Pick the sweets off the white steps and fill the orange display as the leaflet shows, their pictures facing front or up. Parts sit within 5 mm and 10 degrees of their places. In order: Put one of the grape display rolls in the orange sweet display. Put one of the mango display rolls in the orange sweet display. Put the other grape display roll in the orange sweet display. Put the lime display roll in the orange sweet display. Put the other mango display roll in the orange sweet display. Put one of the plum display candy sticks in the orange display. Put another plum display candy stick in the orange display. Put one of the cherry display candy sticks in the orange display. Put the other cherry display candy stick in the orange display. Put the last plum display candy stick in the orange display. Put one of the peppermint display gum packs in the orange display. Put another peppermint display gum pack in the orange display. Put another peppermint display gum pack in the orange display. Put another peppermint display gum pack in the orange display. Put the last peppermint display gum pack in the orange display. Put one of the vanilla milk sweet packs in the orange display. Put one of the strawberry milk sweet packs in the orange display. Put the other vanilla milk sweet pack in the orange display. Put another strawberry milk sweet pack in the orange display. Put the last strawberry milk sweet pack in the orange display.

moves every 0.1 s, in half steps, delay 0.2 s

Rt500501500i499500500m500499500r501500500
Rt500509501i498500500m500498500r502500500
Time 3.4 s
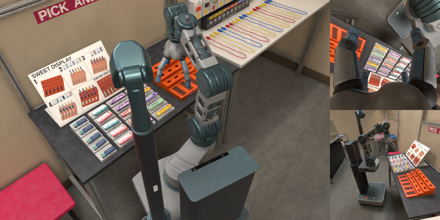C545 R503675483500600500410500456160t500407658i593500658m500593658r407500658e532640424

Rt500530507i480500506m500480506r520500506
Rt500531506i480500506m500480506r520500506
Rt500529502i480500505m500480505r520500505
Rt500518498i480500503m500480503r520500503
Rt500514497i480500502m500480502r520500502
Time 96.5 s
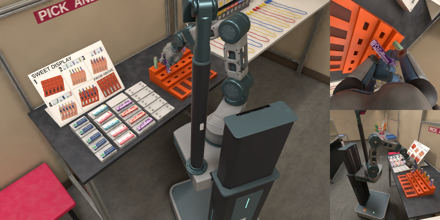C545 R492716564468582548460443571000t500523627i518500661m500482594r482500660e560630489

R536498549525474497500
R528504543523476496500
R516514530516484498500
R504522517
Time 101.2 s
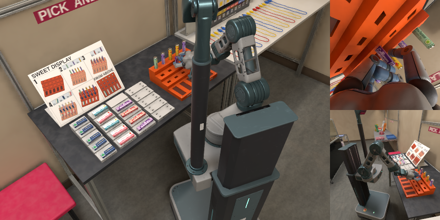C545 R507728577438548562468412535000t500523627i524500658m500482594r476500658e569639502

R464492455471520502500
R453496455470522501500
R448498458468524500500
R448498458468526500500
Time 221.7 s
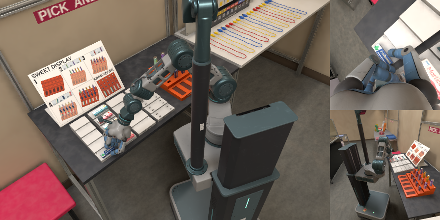C545 R422746438451582471555555563000t500523627i521500658m500482594r480500658e507647474

Ri492500500r509500499
Ri491500499r512500497
Ri487500496r517500493
Ri482500491
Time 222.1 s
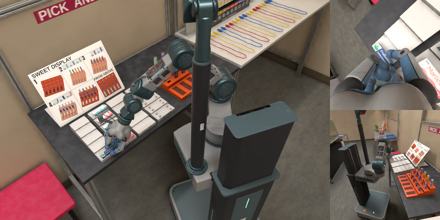C545 R422746437451582471555555563000t500523627i519500661m500482594r481500661e507647474

Ri483500492r515500493
Ri484500492r514500493
Rr513500494
Ri485500493
hold
R499502502
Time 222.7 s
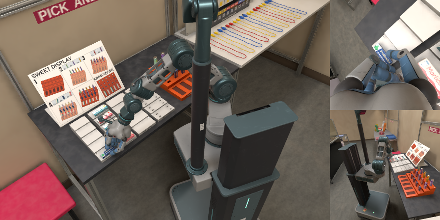C545 R422746438451582471555555563000t500523627i518500660m500482594r481500661e507647474

R499488502
R498472499
R498454499
R500450500
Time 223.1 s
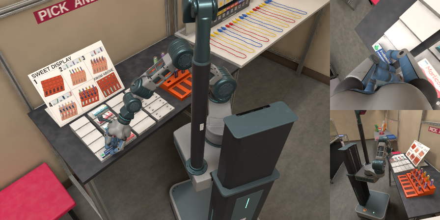C545 R422744438451582471555555563000t500523627i517500660m500482594r481500661e508647475

R500466500
hold
R500500500
hold
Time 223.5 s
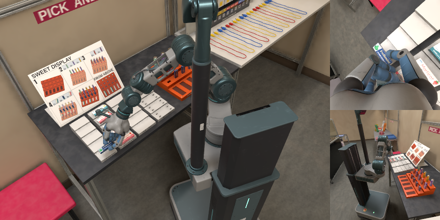C545 R422736438451582471555555563000t500523627i517500660m500482594r481500661e511643476

hold
R508494512504496500500
R516490526510490497500
R527488545517484496500
R536490560521478496500
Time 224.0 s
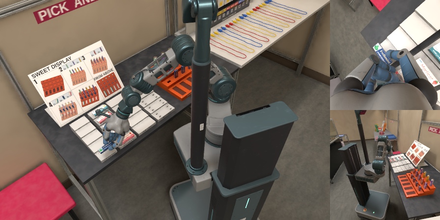C545 R423736438452583472555554564000t500523627i517500660m500482594r481500661e512643476

R542490568526474495500
R546490574528472494500
R546490574528472494500
R546490574528472494500
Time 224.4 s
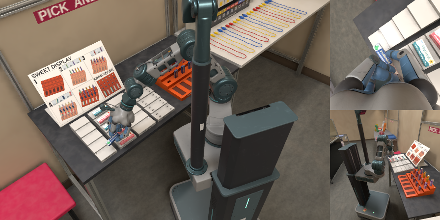C545 R430734450457588477545542578000t500523627i517500660m500482594r481500661e517640480

R548490575528472494500
R546490574528472494500
R546492574528472494500
R546492574528472494500
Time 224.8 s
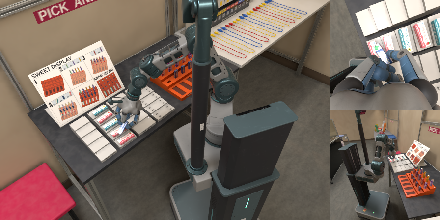C545 R439732466464592487529524593000t500523627i517500660m500482594r481500661e525636483

R548492575528472494500
R548490575528472494500
R548490575528472494500
R546490574528474494500
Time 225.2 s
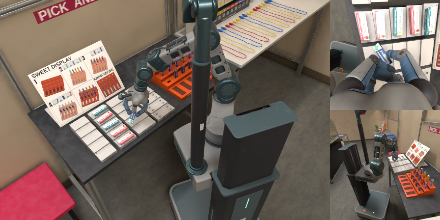C545 R449730482469595499510504599000t500523627i517500660m500482594r481500661e533633485

R546492574528474494500
R546492574528472494500
R548492575528472494500
R548492575528472494500
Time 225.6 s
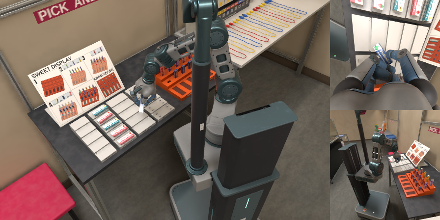C545 R459728497471595512490484598000t500523627i517500660m500482594r481500661e541631486

R548490575528472494500
R548492573528474494500
R548492573527474496500
R548492575527472496500
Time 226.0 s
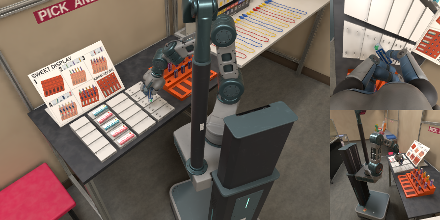C545 R469726513471592525469467589000t500523627i517500660m500482594r481500661e549630486

R548492575528472494500
R547490572528472494500
R548492573528472494500
R548492573527472496500
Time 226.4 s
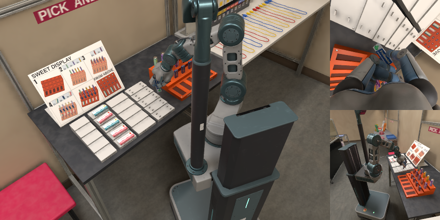C545 R478725529467587536452452573000t500523627i517500660m500482594r481500661e557629485

R542498568525474497500
R533504558523478496500
R519516540514488497500
R504522521507496499500
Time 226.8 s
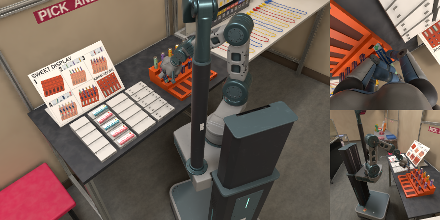C545 R488723544462581545437441552000t500523627i517500660m500482594r481500661e563629484

R499520508
R499510502
R500502500
hold
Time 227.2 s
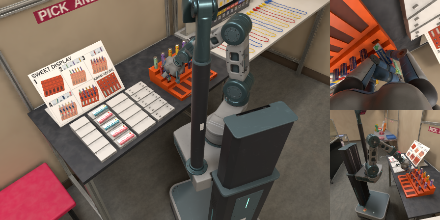C545 R490727550460578548434439544000t500523627i517500660m500482594r481500661e561630487

hold
hold
R500500500
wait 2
R503506499499496502500
R503512499
R503514499499496502500
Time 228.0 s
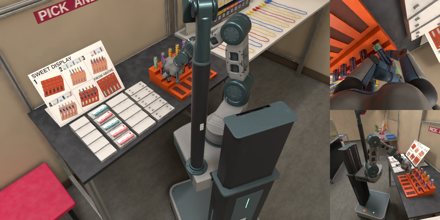C545 R490727550460578549434439544000t500523627i517500660m500482594r481500661e560630487

R500510500
R498506499
R496502500
R496502500502502505500
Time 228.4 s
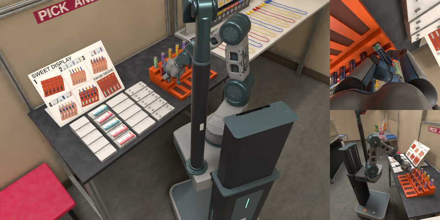C545 R490729550458578547433439542000t500523627i517500660m500482594r481500661e560630488

R501504498504502512500
R510508496507502525500e514508493
R517510494511502532500e520514488
R523514490511502537500e512520496
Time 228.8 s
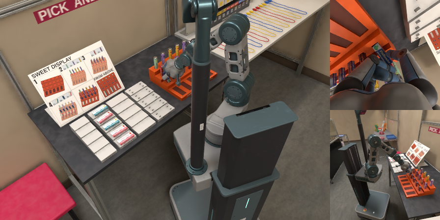C545 R489730550456575548436436542000t500523627i517500660m500482594r481500661e559630488

R521518491511502537500e505524504
R515522495507502525500e496524509
R510522497
R501514498
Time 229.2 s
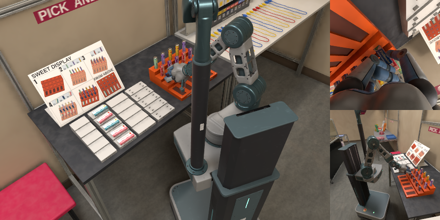C545 R493733549441559555454419538000t500523627i517500660m500482594r481500661e562634487

R500508500
R500500500499498502500
hold
R500500500500500500500
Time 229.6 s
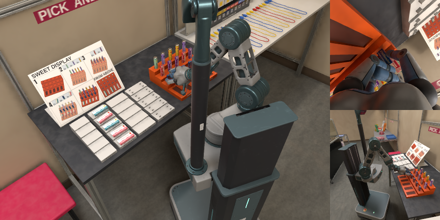C545 R494736549438556556458417537000t500523627i517500660m500482594r481500661e560636489

hold
hold
hold
Ri508500500r492500501
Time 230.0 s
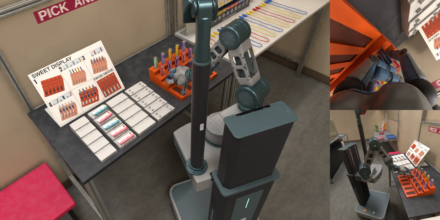C545 R494735549438555555458417537000t500523627i517500660m500482594r481500661e560636489

R500500500r492500500
Rr492500500
Ri508500499r495500499
Rr499500498
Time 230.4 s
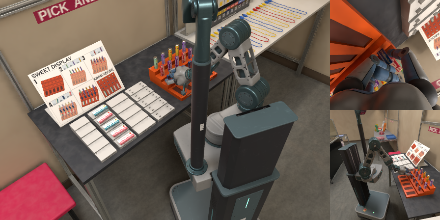C545 R494736549438555555458417537000t500523627i523500660m500482594r475500661e560636489

Ri503500498
Rr501500497
Rr501500498
Ri500500499
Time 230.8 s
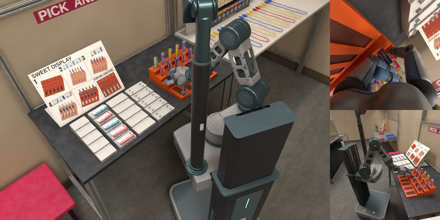C545 R494736549438555555458417537000t500523627i528500658m500482594r473500659e560636489

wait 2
R511490489498502499500
R519480475496506500500e528490457
R504476458489514500500e523488438
R480480449482522502500
R452486448478528502500
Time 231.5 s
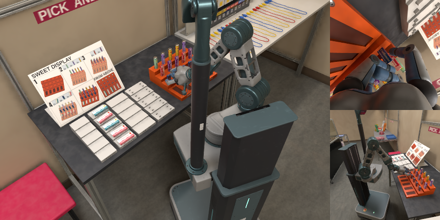C545 R496734546439556556459417539000t500523627i528500657m500482594r474500658e563635485

R440490450476530501500e467498474
R434490450476532501500e458498492
R430492453476532501500e451500504
R430494455476532501500e446504511
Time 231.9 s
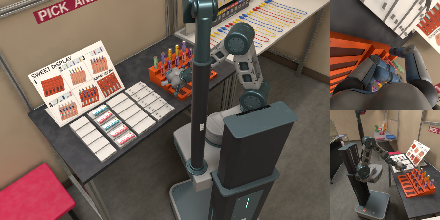C545 R489731536448564557468424557000t500523627i528500657m500482594r474500658e561634476

R430494455476532501500e440504515
R429494457477532499500e435506517
R426494460477530499500e430506519
R425494461476530501500e428504519
